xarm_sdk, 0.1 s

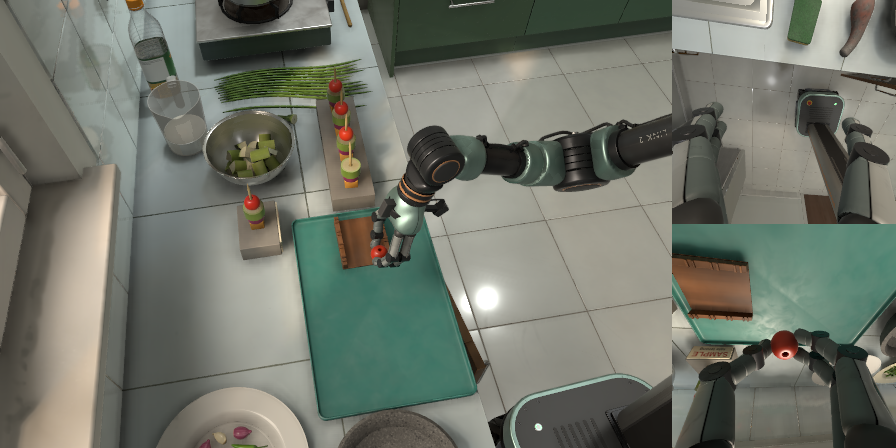R 559 -352 148, 37 8 -93, -10 99 5, 20, tips 0 -20 145, 12 19 147, -12 17 146. L 411 362 278, 0 0 -100, 0 -100 0, 126, tips 0 75 145, 12 -74 147, -12 -74 147. Base. Camera 734 153 1014, -10 -56 -82, -97 23 -3
right.set_servo_cartesian([559.4, -352.3, 147.7, 177.1, 21.8, -175.4])
right.set_gripper_position(137)
right.move_thumb(0.0, -19.6, 145.4)
right.move_index(11.5, 18.7, 146.7)
right.move_middle(-11.5, 17.0, 146.3)
left.set_servo_cartesian([411.3, 361.8, 277.8, 179.9, 0.1, 0.0])
left.set_gripper_position(850)
left.move_thumb(0.0, 75.1, 145.4)
left.move_index(11.5, -74.1, 146.5)
left.move_middle(-11.5, -74.1, 146.5)
base.move(0.0, 0.0, 0.0)

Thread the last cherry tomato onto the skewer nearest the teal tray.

right.set_servo_cartesian([558.9, -399.0, 174.7, 177.0, 21.7, -173.9])
right.set_gripper_position(38)
right.move_thumb(0.0, -13.0, 143.3)
right.move_index(11.5, 13.3, 145.3)
right.move_middle(-11.5, 12.7, 145.4)
left.set_servo_cartesian([411.2, 361.7, 277.9, 180.0, 0.1, 0.0])
